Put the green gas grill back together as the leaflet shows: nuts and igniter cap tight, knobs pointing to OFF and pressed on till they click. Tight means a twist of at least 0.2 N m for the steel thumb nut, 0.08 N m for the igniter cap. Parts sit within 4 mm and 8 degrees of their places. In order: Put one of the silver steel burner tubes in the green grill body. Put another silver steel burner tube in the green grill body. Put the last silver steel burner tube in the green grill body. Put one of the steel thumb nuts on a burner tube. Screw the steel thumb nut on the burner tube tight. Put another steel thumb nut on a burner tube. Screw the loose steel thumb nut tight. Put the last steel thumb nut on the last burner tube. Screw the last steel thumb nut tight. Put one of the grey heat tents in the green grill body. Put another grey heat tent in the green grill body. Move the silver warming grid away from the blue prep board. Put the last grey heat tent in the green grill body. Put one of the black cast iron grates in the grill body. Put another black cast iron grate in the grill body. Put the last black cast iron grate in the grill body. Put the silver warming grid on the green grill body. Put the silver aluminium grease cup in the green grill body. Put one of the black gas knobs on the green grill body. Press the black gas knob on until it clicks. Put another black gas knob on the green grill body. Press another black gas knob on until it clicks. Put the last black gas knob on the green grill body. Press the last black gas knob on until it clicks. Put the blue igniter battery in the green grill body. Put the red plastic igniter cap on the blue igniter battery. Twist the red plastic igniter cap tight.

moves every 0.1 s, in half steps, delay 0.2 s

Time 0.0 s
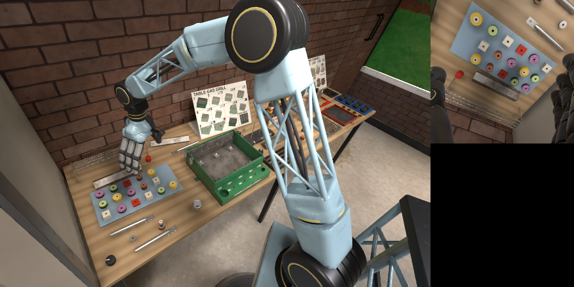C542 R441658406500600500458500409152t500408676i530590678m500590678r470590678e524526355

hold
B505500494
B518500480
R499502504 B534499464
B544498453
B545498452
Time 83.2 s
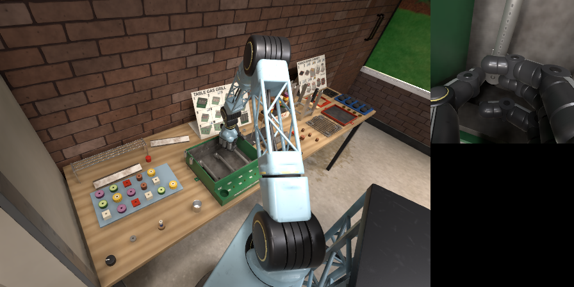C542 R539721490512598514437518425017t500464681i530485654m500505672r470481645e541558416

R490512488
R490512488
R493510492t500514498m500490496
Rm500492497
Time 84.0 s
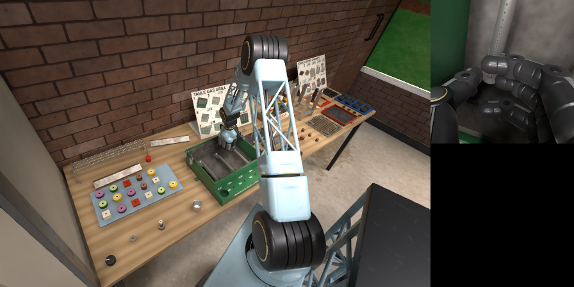C542 R538721489512598515436519425017t500460682i530485654m500500671r470481645e539557415

Rt500475498m500502501
Rt500488496
Rt500496496m500501501
Rt500497496
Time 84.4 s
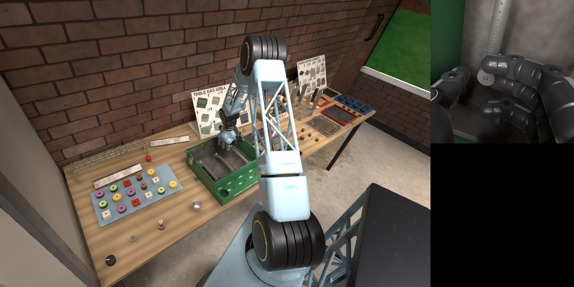C542 R537722489512598514436518425040t500437681i530485654m500500671r470481645e539558416

Rt500503497
Rt500507498
Rt500510499
Rt500506500
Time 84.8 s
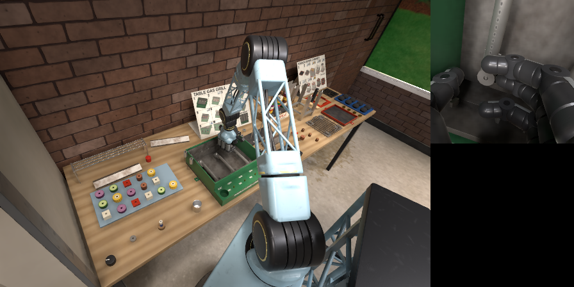C542 R537722489512598514436518426045t500433676i530485654m500501672r470481645e539558416

hold
hold
R499472498e499482488
R498442499e503460474
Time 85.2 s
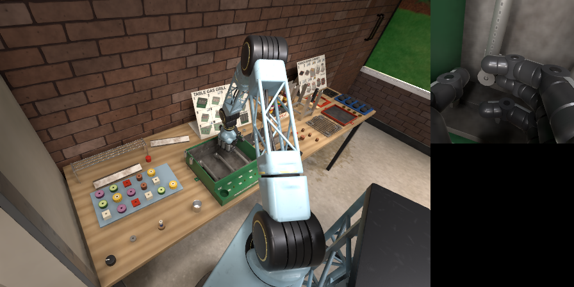C542 R538722489512598514436518426037t500441676i530485654m500501672r470481645e539558416

R493414492e509442458
R486402479e507432446
R464404456498498501500e494426435
R445418433
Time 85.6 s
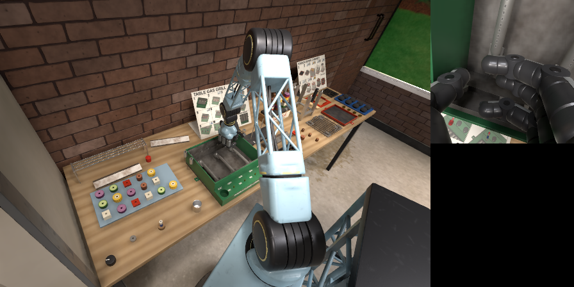C542 R537712488512598514436518426036t500441676i530485654m500501672r470481645e540550410

R429448414
R422476404498498499500
R418496399
R416506398498498501500
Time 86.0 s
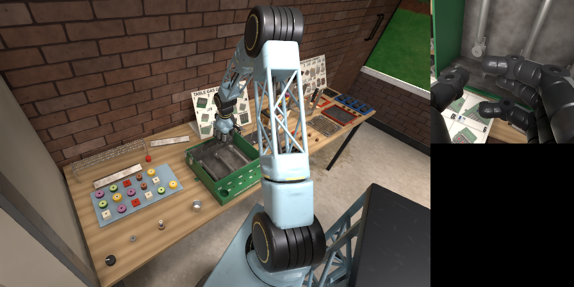C542 R526694475511598514436518425036t500441676i530485654m500501672r470481645e536535396

R418510397500496500500
R420512396
R416510399498498501500
R418510399498498501500
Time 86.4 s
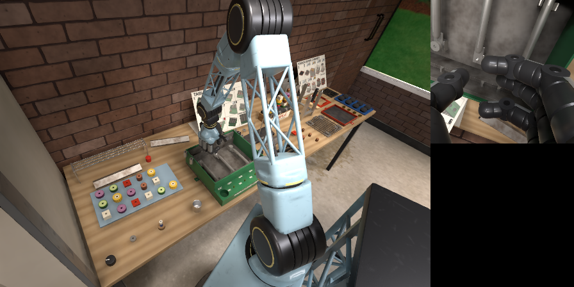C542 R509695453511598514438518424036t500441676i530485654m500501672r470481645e523529385

R418512399498496501500
R418512399
R418510399498498501500e438498443
R418510399498498501500
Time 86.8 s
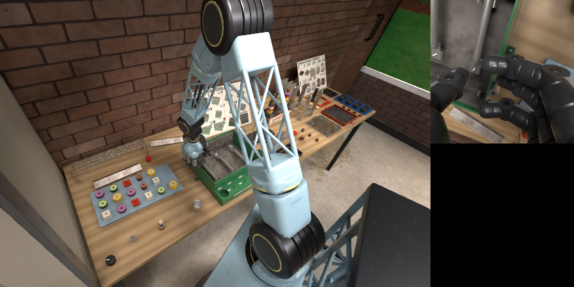C542 R491697431511598514440518422036t500441676i530485654m500501672r470481645e510527374

R416510399500496500500
R418512399
R418512399498498501500
R418510399498498501500
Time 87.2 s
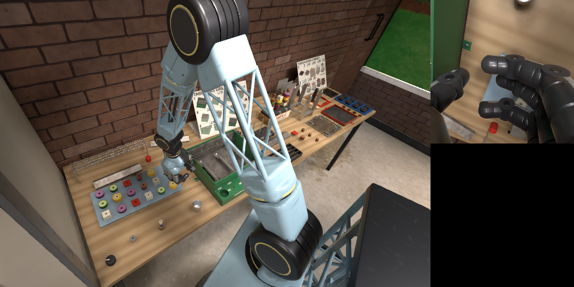C542 R473699409510598514441518421036t500441676i530485654m500501672r470481645e496527361

R419510401498496501500
R418510399
R418512399498498501500
R420512398500496500500
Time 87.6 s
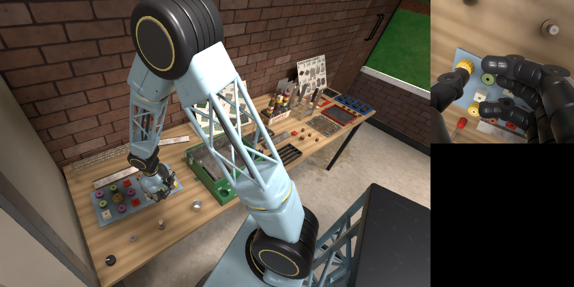C542 R455702388510598514443517420036t500441676i530485654m500501672r470481645e485528348

R419514401
R421516402e456522442
R432520416498498501500e460524449
R444524431
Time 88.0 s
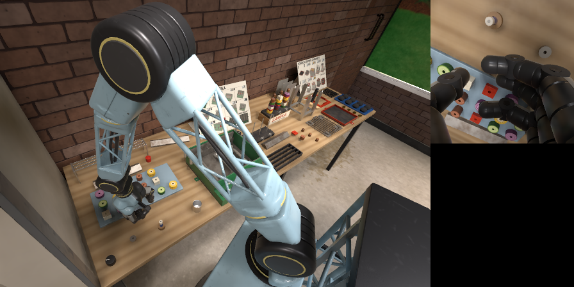C542 R437704366510598515444518419036t500441676i530485654m500501672r470481645e475532335

R464530454499498502500
R481530477
R494520493
hold
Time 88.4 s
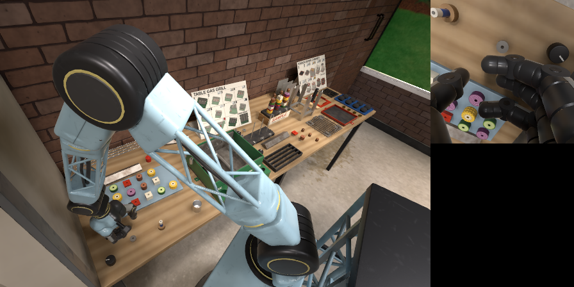C542 R425710351510598514445517418036t500441676i530485654m500501672r470481645e467537326

hold
R500498500
hold
hold
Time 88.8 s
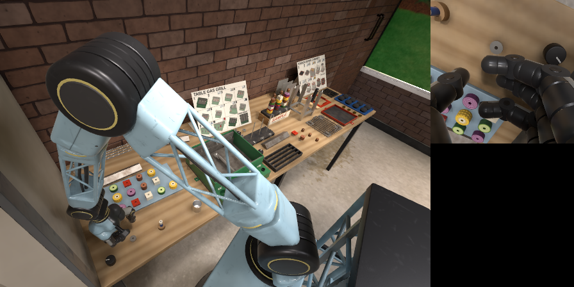C542 R424712350509599514445517418036t500441676i530485654m500501672r470481645e465539325

R512516492
R525532486
R527550484
R519558488
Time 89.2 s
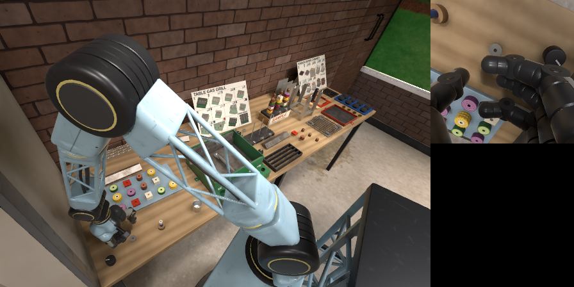C542 R426715348509599514445517418036t500441676i530485654m500501672r470481645e464540325

R509560495
R502552499
R500538500
R500524500500500500500
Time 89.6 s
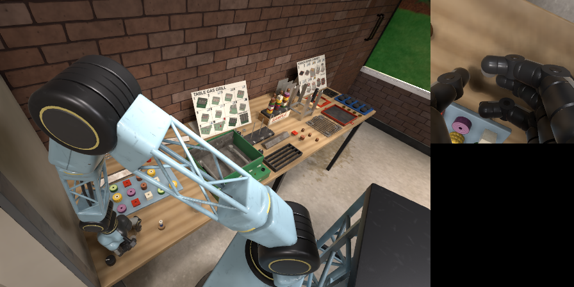C542 R429727346509599514445517418036t500441676i530485654m500501672r470481645e457547323

R502512501
hold
Rm500502502
Rm500503503
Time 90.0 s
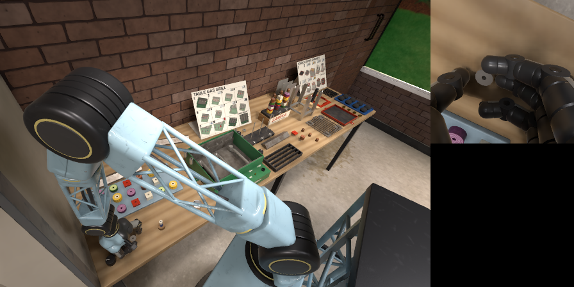C542 R429731346509599514445517418036t500441676i530485654m500500671r470481645e453552323

Rt500512500i500503503m500503502
Rt500513500m500497497
Rt500513500i500503503
Rt500511500i500502503m500496497
Rt500510500m500496497
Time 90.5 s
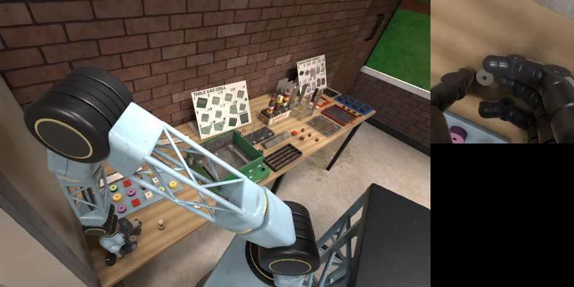C542 R429731347509599514445517418028t500449676i530487656m500500671r470481645e453552323

Rt500511499i500501502m500494496
Rt500512499m500493496
Rt500513499
Rt500513498
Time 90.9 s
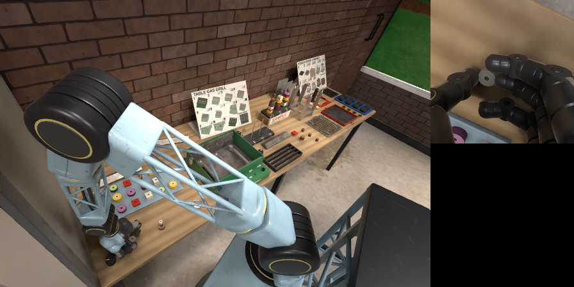C542 R429731347509599514445517418021t500455676i530489659m500500669r470481645e453552323

hold
hold
R503476503
R510452514
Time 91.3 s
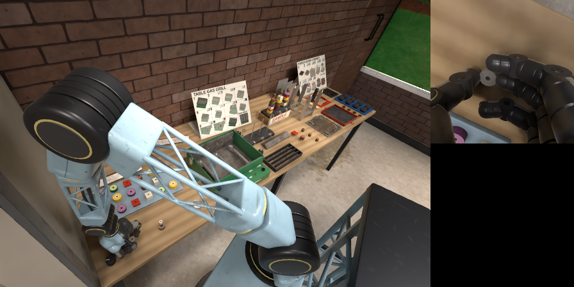C542 R429731347510599514445517418020t500457676i530489659m500501670r470481645e453552323

R528440540500498500500
R544442564
R558450585500496500500
R565458595
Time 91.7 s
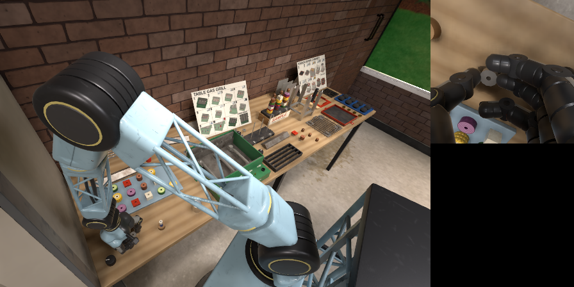C542 R432723350509599514446517418020t500458676i530489659m500502670r470481645e459545325

R569464601500496500500
R572468602
R572470602499498498500
R570472603499496498500
